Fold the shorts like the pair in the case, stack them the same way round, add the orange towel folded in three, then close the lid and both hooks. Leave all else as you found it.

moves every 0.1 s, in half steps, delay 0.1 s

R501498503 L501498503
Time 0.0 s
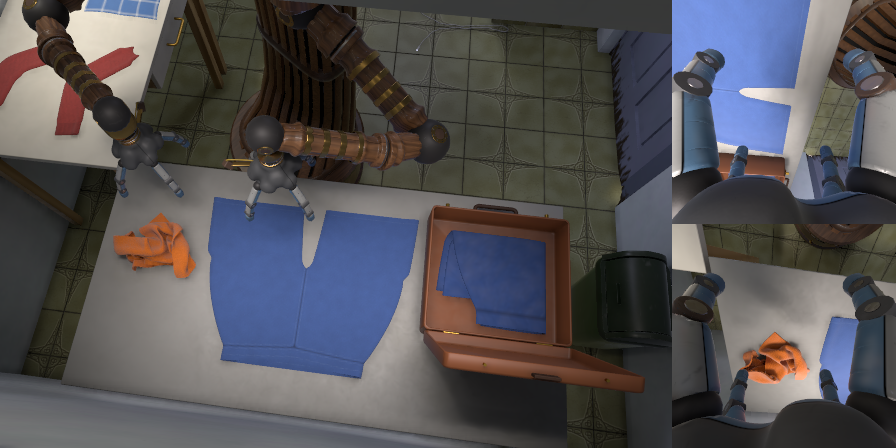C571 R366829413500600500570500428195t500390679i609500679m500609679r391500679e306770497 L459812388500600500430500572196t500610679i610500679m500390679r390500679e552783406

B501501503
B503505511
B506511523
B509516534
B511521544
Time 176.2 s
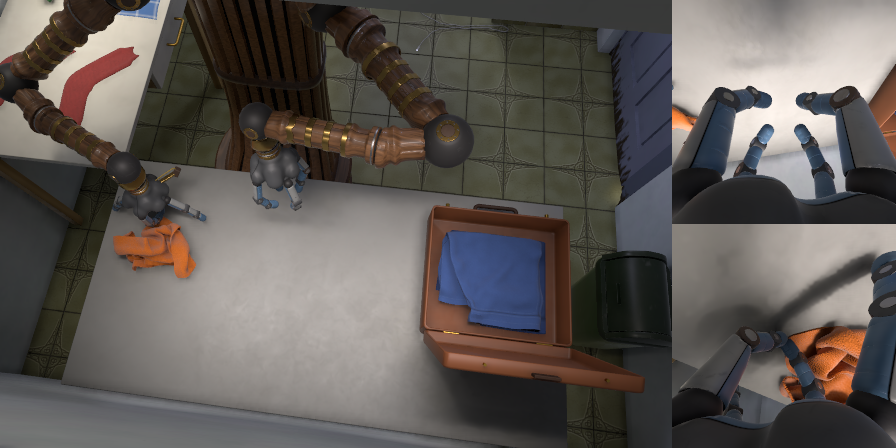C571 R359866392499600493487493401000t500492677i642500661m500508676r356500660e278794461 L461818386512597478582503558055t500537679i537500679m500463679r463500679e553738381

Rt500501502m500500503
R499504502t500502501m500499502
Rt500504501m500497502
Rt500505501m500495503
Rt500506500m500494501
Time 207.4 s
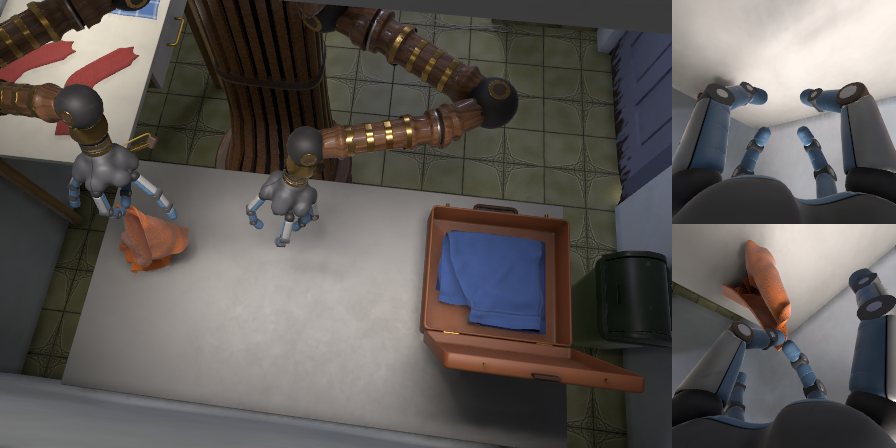C571 R374770359495592462487461409001t500488674i616500677m500509673r385500677e284729422 L459803359466589471594535499070t500545679i545500679m500455679r456500679e583745411

R520422478484500502500t500514492e518416499 L501484492491518511500
R521424481486500503500t500514491e520436493 L501484492491518511500
R521426481486500503500m500479485e520456489 L501484492491518511500
R520426478484500502500e523460488 L501484494492516509500
R521430481487500501500e522462490 L500486496493516510500
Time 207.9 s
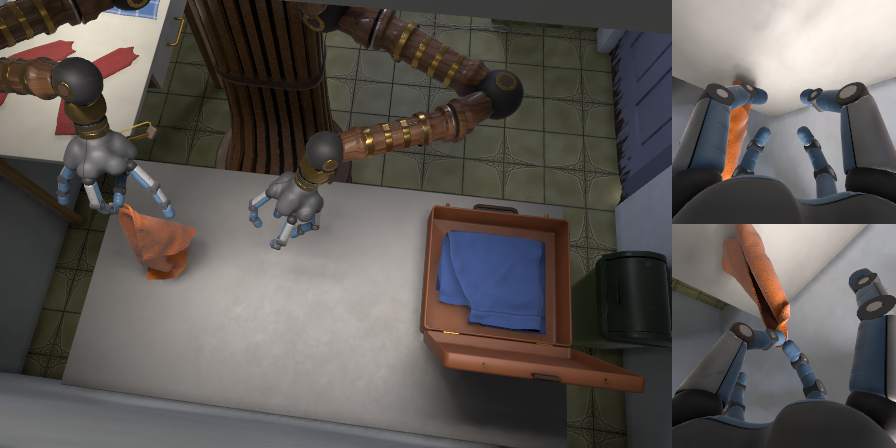C571 R380751352493587451488450414001t500489674i616500677m500510673r385500677e289713421 L459799356453584471588543481070t500545679i545500679m500455679r456500679e587750418

R520432483487500501500 L498486495493516510500
R520434485487498501500 L500486496492514509500
R520436485487500501500 L501486498492514508500
R519440486488500502500 L501488498494514508500
R517444486488500502500e522468494 L498488499494512508500
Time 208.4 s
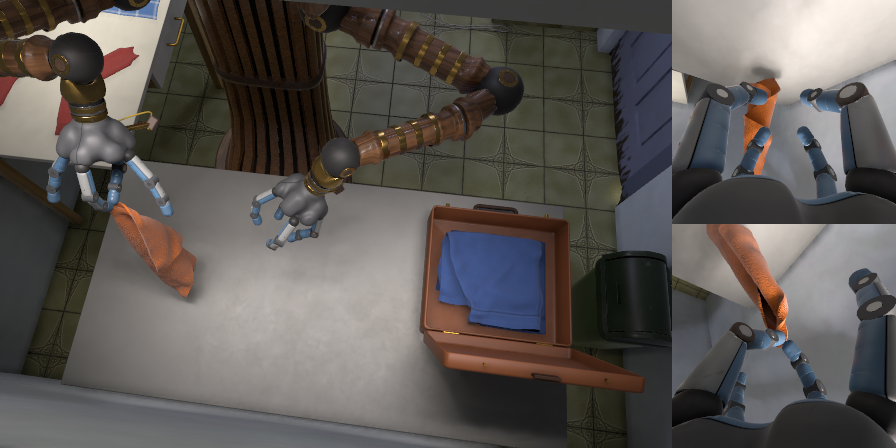C571 R386731346492580440489439421001t500489674i616500677m500510673r385500677e297702418 L459795354442577474580549465070t500545679i545500679m500455679r456500679e589757424

R516448487488500502500e520468498 L498488499492510508500
R515452491488500502500e520478493 L500488500493510506500
R514454493491500501500e520496483 L499490502495510507500
R510458491491500501500e518500484 L499492502496510505500
R510464491493500501500e517492490 L499492502496508505500
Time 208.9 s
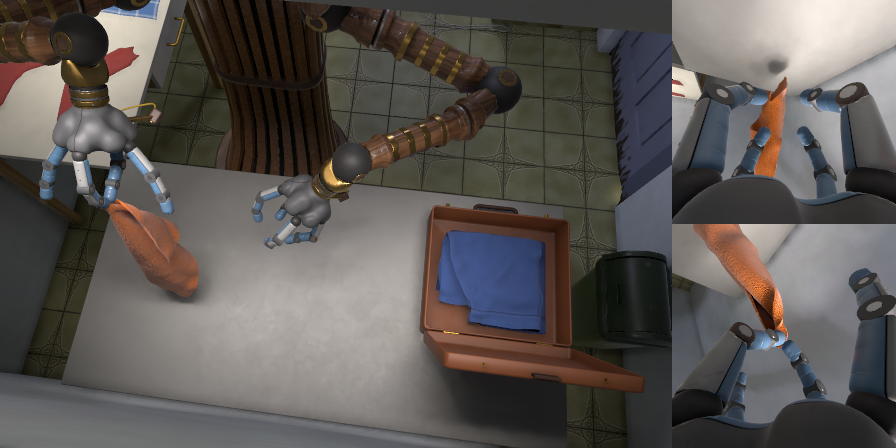C571 R391718342491574434490433426001t500489674i616500677m500510673r385500677e301697416 L459792354435572476573551455070t500545679i545500679m500455679r456500679e590761427

R509470493493500501500e515486496 L499492502498506506500
R508472497 L499494502498506504500
R504482502496500500500
R499494502
L497498503
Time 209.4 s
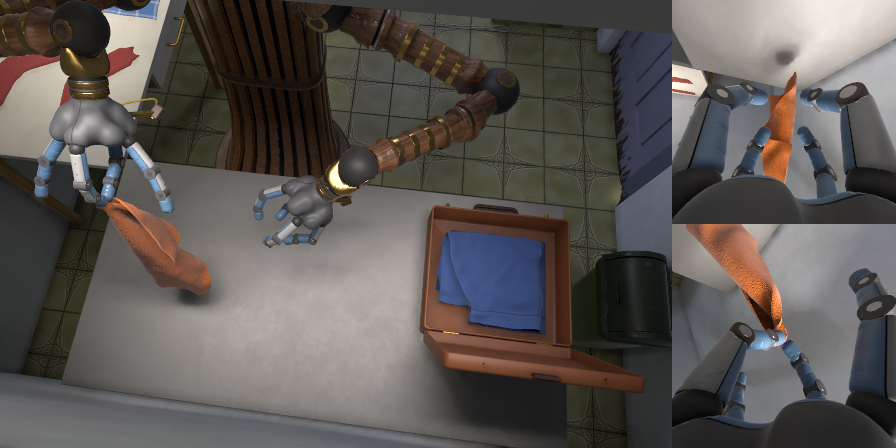C571 R394710340490571430490429430001t500489674i616500677m500510673r385500677e305694415 L459791354431569478568553450070t500545679i545500679m500455679r456500679e590764429

hold
hold
hold
R498498506
R495498507
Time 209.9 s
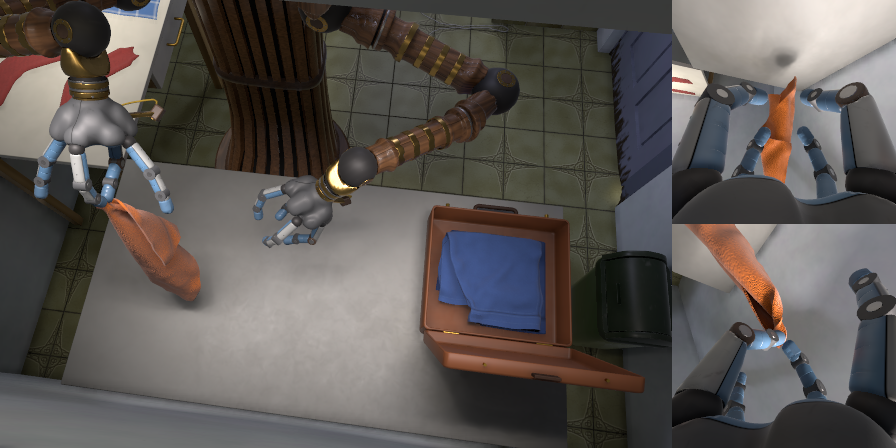C571 R393711340491571430490429430001t500489674i616500677m500510673r385500677e305694415 L459791354431569478568553450070t500545679i545500679m500455679r456500679e590764429

hold
Rt500514491
hold
hold
hold
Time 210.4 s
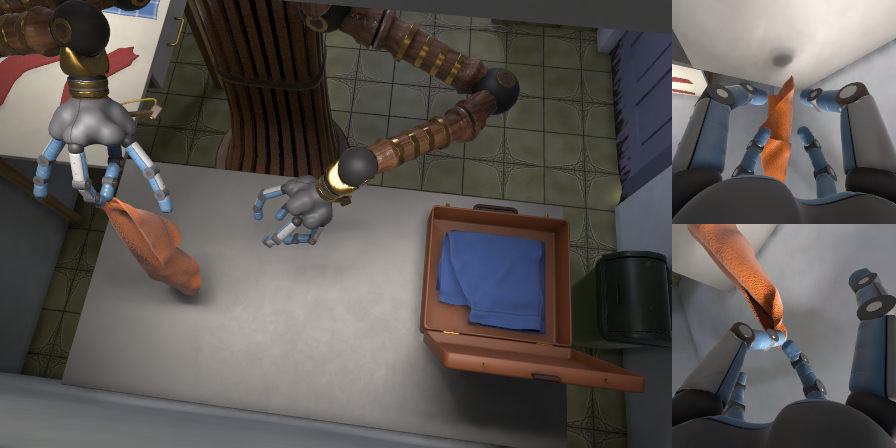C571 R393711340491571430490429430001t500489674i616500677m500510673r385500677e304694415 L459791354431569478568553450070t500545679i545500679m500455679r456500679e590764429

hold
Rm500478485
hold
hold
Rm500478484
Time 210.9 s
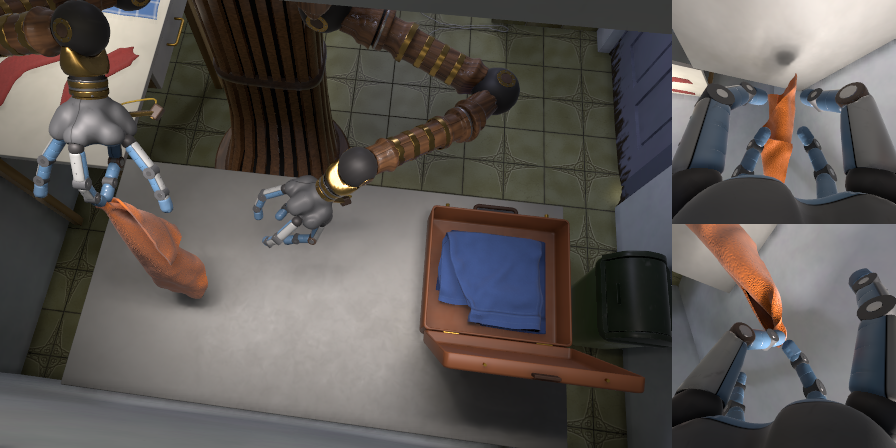C571 R393711340491571430490429430001t500489674i616500677m500509673r385500677e304694415 L459791354431569478568553450070t500545679i545500679m500455679r456500679e590764429

Rt500515490
hold
hold
hold
hold
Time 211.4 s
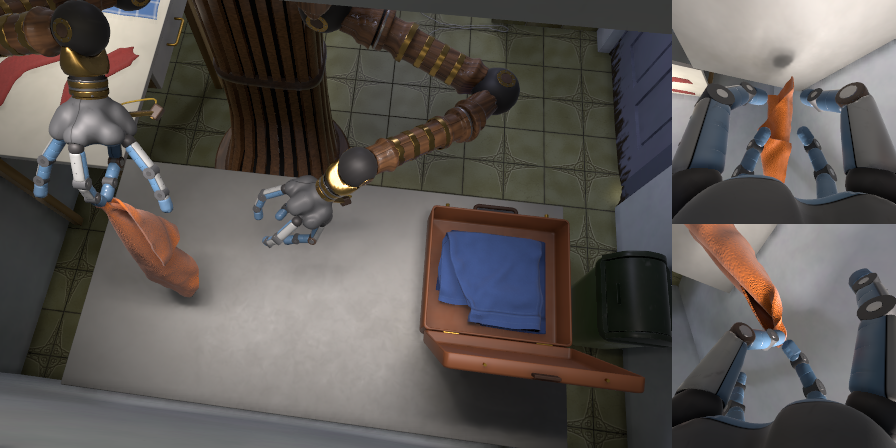C571 R393711340491571430490429430001t500489674i616500677m500509674r385500677e304694415 L459791354431569478568553450070t500545679i545500679m500455679r456500679e590764429

hold
hold
hold
hold
hold
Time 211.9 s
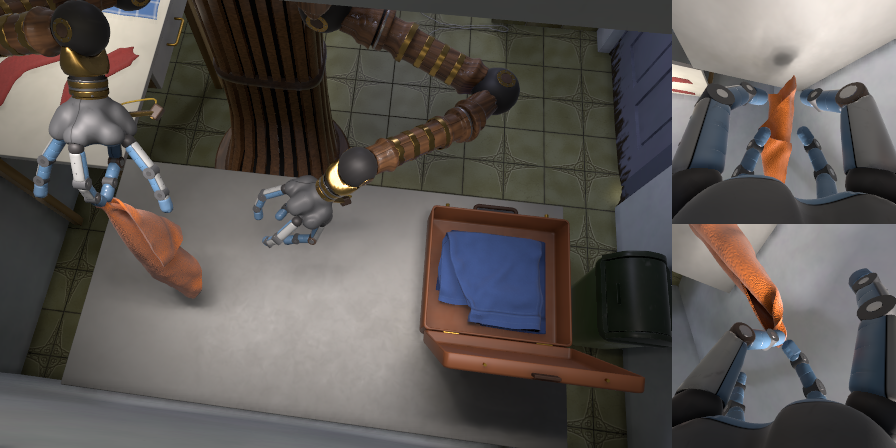C571 R393711340491571430490429430001t500489674i616500677m500509674r385500677e304694415 L459791354431569478568553450070t500545679i545500679m500455679r456500679e590764429

hold
hold
hold
hold
hold
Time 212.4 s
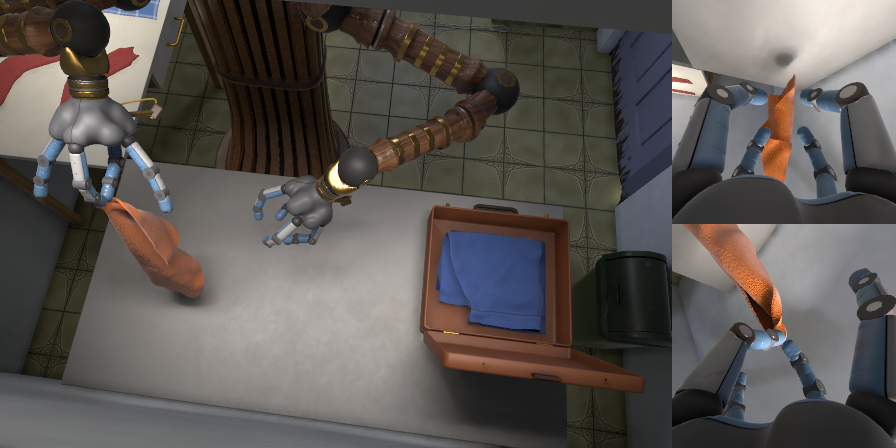C571 R393711340491571430490429430001t500489674i616500677m500509674r385500677e304694415 L459791354431569478568553450070t500545679i545500679m500455679r456500679e590764429

hold
hold
hold
hold
hold
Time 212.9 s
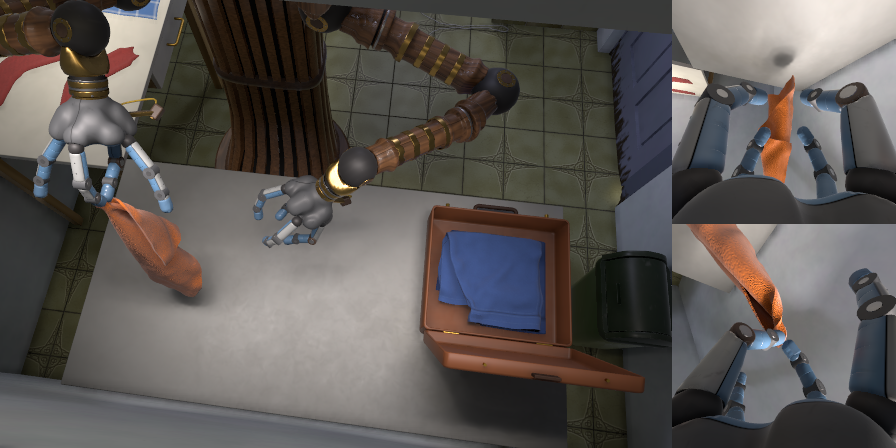C571 R393711340491571430490429430001t500489674i616500677m500509674r385500677e304694415 L459791354431569478568553450070t500545679i545500679m500455679r456500679e590764429

hold
hold
hold
hold
hold
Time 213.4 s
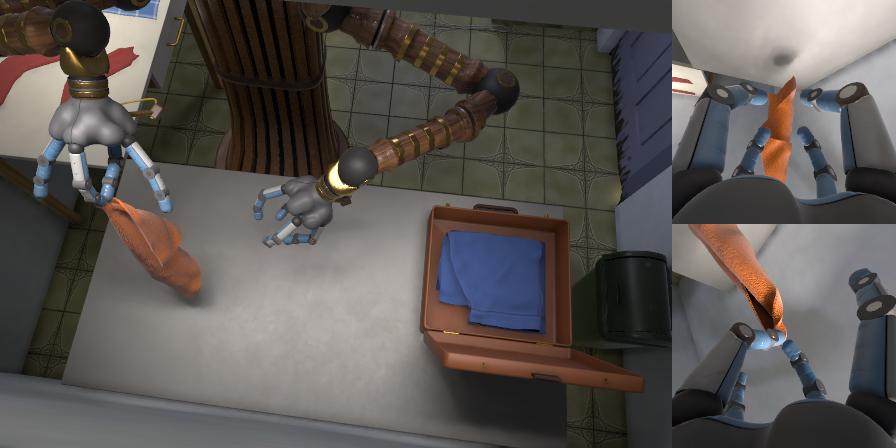C571 R393711340491571430490429430001t500489674i616500677m500509674r385500677e304694415 L459791354431569478568553450070t500545679i545500679m500455679r456500679e590764429

hold
hold
hold
hold
hold
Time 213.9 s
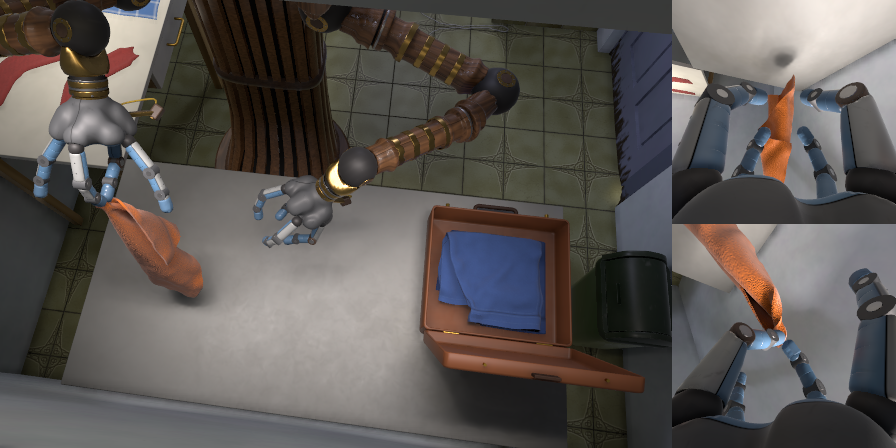C571 R393711340491571430490429430001t500489674i616500677m500509674r385500677e304694415 L459791354431569478568553450070t500545679i545500679m500455679r456500679e590764429

hold
hold
hold
hold
hold
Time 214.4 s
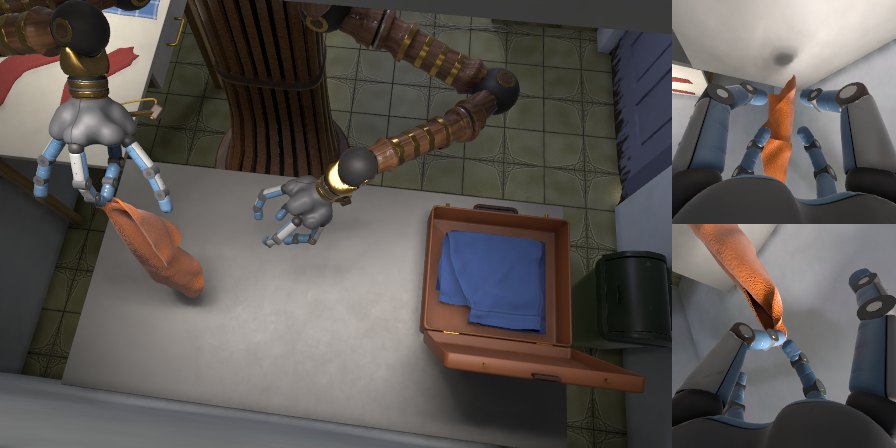C571 R393711340491571430490429430001t500489674i616500677m500509674r385500677e304694415 L459791354431569478568553450070t500545679i545500679m500455679r456500679e590764429

hold
hold
hold
hold
hold
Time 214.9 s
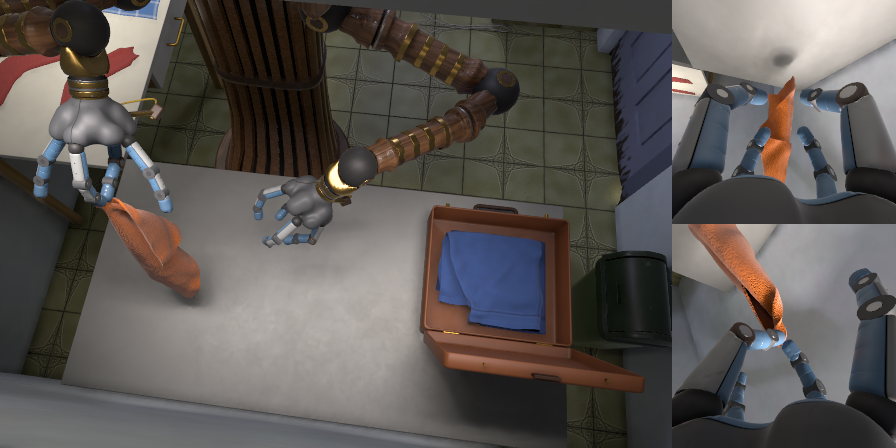C571 R393711340491571430490429430001t500489674i616500677m500509674r385500677e304694415 L459791354431569478568553450070t500545679i545500679m500455679r456500679e590764429

hold
hold
hold
hold
hold
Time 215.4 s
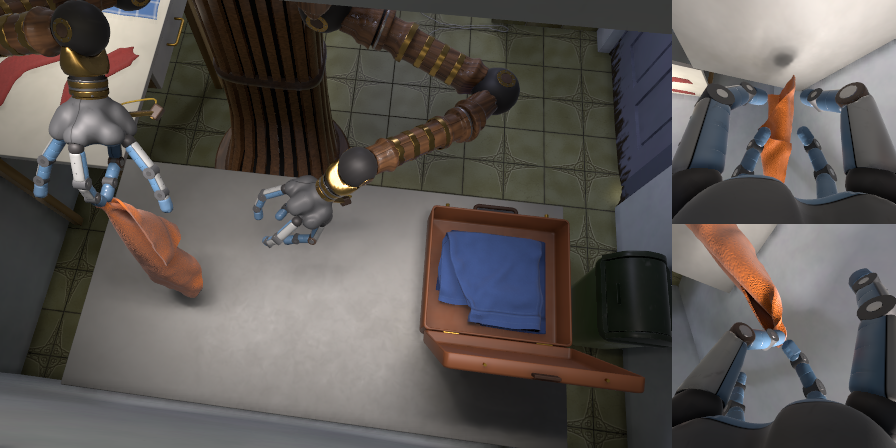C571 R393711340491571430490429430001t500489674i616500677m500509674r385500677e304694415 L459791354431569478568553450070t500545679i545500679m500455679r456500679e590764429

hold
hold
R497498503500496500500 L497496501499502502500t500498500i498500500m500502500r502500500e501498498
R497498503500490500500 L495494502t500492500i493500500m500507500r505500500e498500495
R496498505500486500500 L493492501499502502500t500495500i490500500m500510500r505500500e493506491
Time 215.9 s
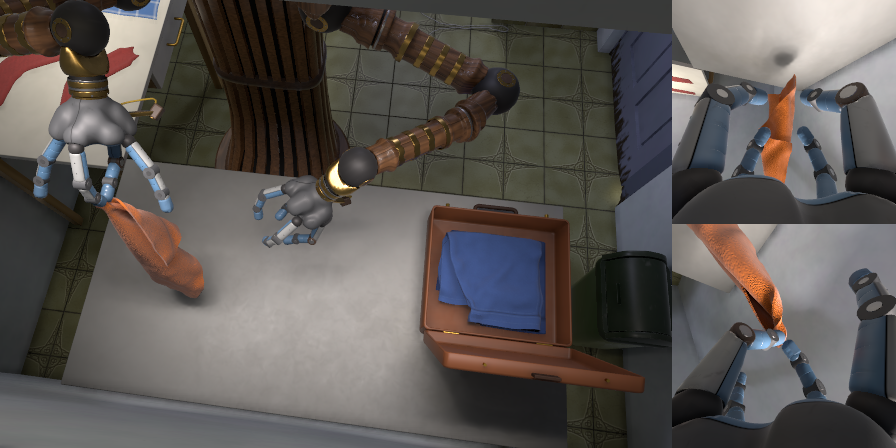C571 R393711340492571430492429430001t500489674i616500677m500509674r385500677e303695416 L459791353430568479568553449068t500543679i544500679m500456679r456500679e590764429

R494498504498484499500 L489492500498504504500t500495500i496500500m500505500r505500500e496512494
R494498504498482499500 L490492498498506506500t500496500i496500500m500505500r505500500e494510493
R497500503501482498500 L491490501499506506500t500498499i497500499m500503499r503500499e494510493
R497498503501480498500 L489488500500506504500t500493497i488500496m500511496r511500496e492512488
R495498502500476500500 L490488498499506506500t500499500i499500500m500502500r502500500e491516490
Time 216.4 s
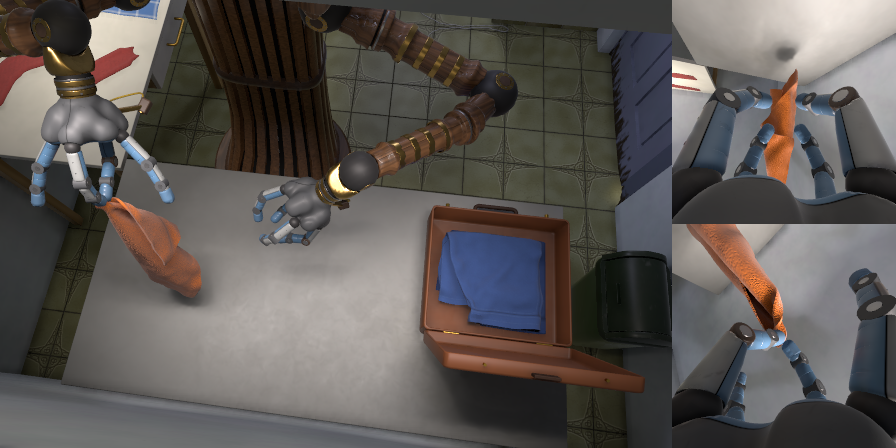C571 R393711340504571429503429429001t500489674i616500677m500509674r385500677e298702417 L456789353426565481563556446051t500535678i535500678m500465678r464500678e589766427

R492500503500474500500 L488490497499506506500t500495499i494500498m500506498r507500498e491516490
R494500504500474500500 L487488499499506506500t500502502i504500502m500495502r497500502
R495498502498472499500 L486486498497508507500m500496502
R495498502498470499500 L486486498497508507500
R495498502500470500500 L486486498499508508500i502500501
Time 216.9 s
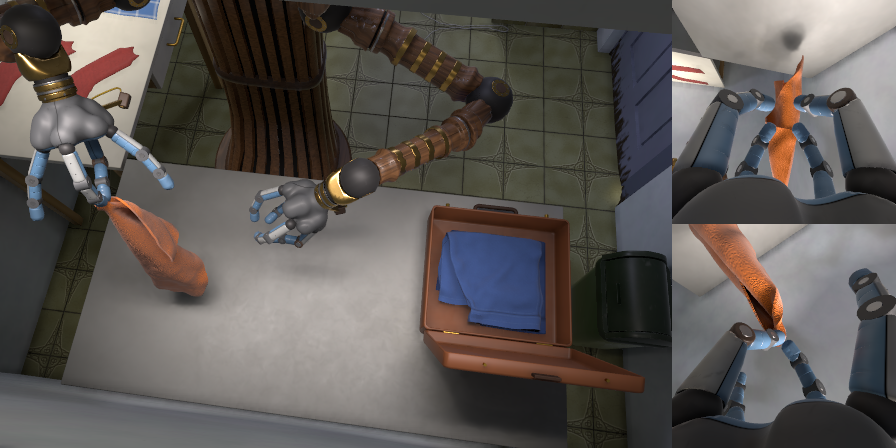C571 R393711340519571432519429432001t500489674i616500677m499509674r385500677e293710419 L453786352422561485557558442047t500533679i533500678m500467678r467500678e587770426

R495498502501468498500 L486486498499508508500
R493498501501468498500e487544501 L486486496499508508500
R493500501500466500500 L485486496499508508500
R495498502498466499500 L484484497498508510500
R495500502498466499500 L485484496498508510500
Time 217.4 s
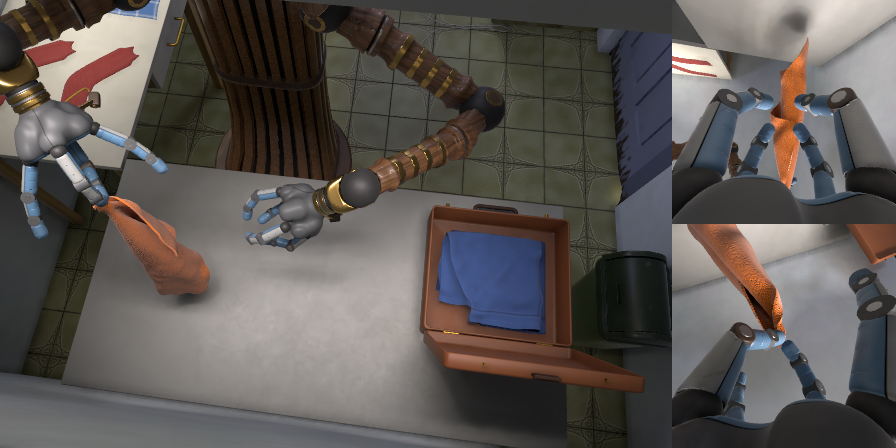C571 R392711340541571443541429442001t500489674i616500677m499509674r385500677e289724419 L449782350416554491546562437049t500534679i534500679m500466679r466500679e583776422

R495500502500466500500 L485486496499510508500
R496498500500466500500 L484486497499510508500
R496498500500466500500e511526485 L484484497500508511500
R497498501500466500500 L486484496498508510500
R497498503501468498500 L486486496499508508500
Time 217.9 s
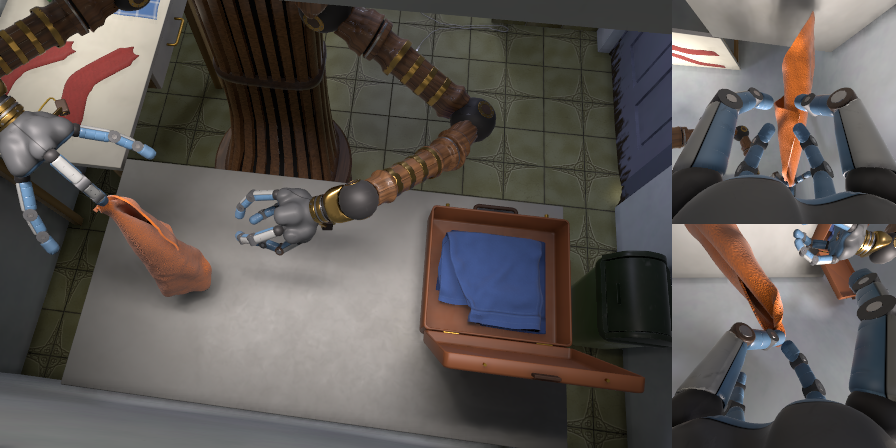C571 R392711340556571457556429457001t500489674i616500677m498509673r385500677e290731416 L445778349412547498536565433049t500534679i534500679m500466679r466500679e579780418

R497498501501468498500 L486486498499508508500e483508480
R496500500500470500500 L486486496499508508500
R497498501500470500500 L486486498499508508500
R497498501500472500500 L486488498499508508500
R497498501500474500500e521498481 L487488499499506508500
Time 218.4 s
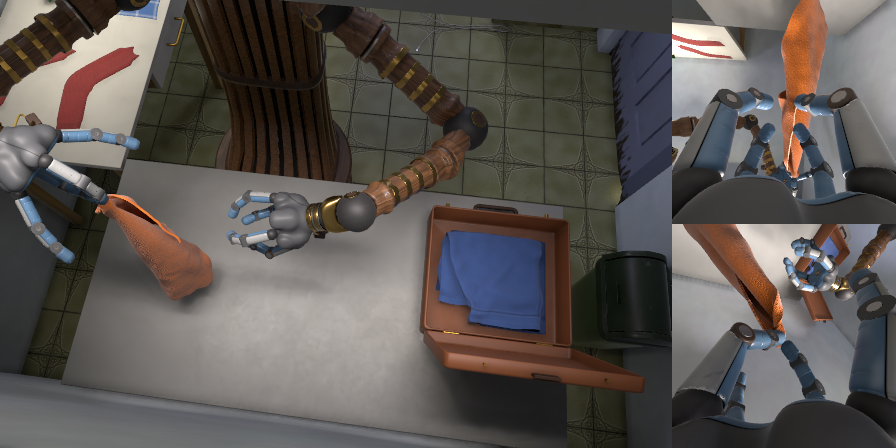C571 R392711340568570478566429478001t500489674i616500677m498509673r385500677e296736410 L441774348408539505525566429049t500534679i534500679m500466679r466500679e574784414

R497498501500476500500 L489488500499506506500
R498498504499476502500 L490488498499506506500
R498500504499478502500 L490490498499506506500
R497500501500480500500 L489490500498506506500
R497498501500482500500 L491490501498504504500
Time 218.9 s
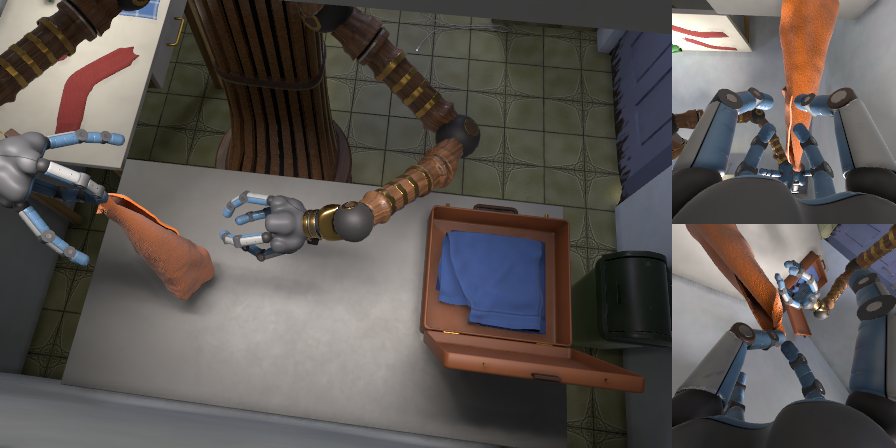C571 R391711340570571492570429492001t500489674i616500677m498509673r385500677e300735406 L439771347407534510517567428049t500534679i534500679m500466679r466500679e570786411

R497498501500486500500 L492492499498504504500
R498498504500488500500 L493494501
R498498504500490500500 L495494502501502503500
R498498504500494500500
L497498501
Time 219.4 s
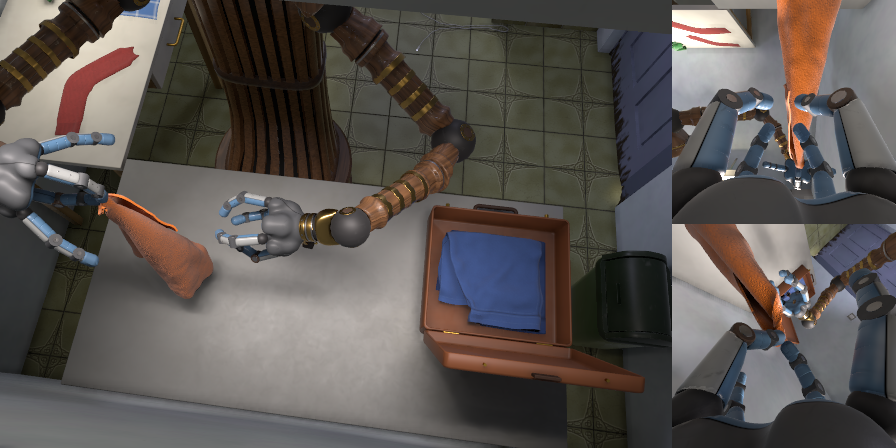C571 R391711340571570503570429502001t500489674i616500677m497509673r385500677e304735403 L437769346406531513512567427049t500534679i534500679m500466679r466500679e568788409

hold
hold
hold
hold
hold
hold
